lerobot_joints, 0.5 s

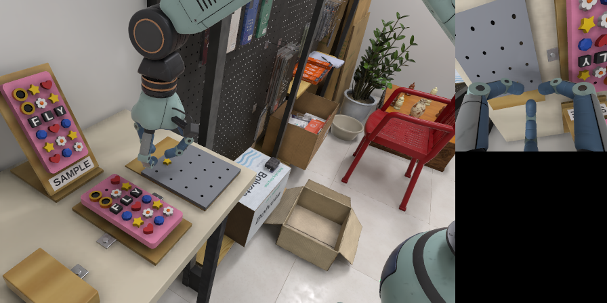R joints -28 40 84 -4 49 -34, 494 270 49, -1 1 -100, 45 89 1, 26, tips 0 -21 133, 18 11 133, -18 10 132. Torso joints 277. Base. Camera 71 549 464, 52 -60 -60, -67 -73 15
{"j1.pos": -27.5, "j2.pos": 40.3, "j3.pos": 84.0, "j4.pos": -3.7, "j5.pos": 49.0, "j6.pos": -33.8, "grip.pos": 18, "thumb_x.pos": 0.0, "thumb_y.pos": -20.8, "thumb_z.pos": 132.5, "index_x.pos": 18.3, "index_y.pos": 10.5, "index_z.pos": 132.6, "middle_x.pos": -18.2, "middle_y.pos": 10.3, "middle_z.pos": 132.4, "t1.pos": 277.4, "forward.pos": 0.0, "left.pos": 0.0, "turn_left.pos": 0.0}

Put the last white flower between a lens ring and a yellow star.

{"j1.pos": -24.4, "j2.pos": 42.0, "j3.pos": 85.1, "j4.pos": -3.7, "j5.pos": 46.0, "j6.pos": -28.9, "grip.pos": 18, "thumb_x.pos": 0.0, "thumb_y.pos": -20.5, "thumb_z.pos": 132.6, "index_x.pos": 18.4, "index_y.pos": 10.5, "index_z.pos": 132.5, "middle_x.pos": -17.5, "middle_y.pos": 10.1, "middle_z.pos": 132.4, "t1.pos": 277.4, "forward.pos": -0.1, "left.pos": -0.1, "turn_left.pos": 0.0}
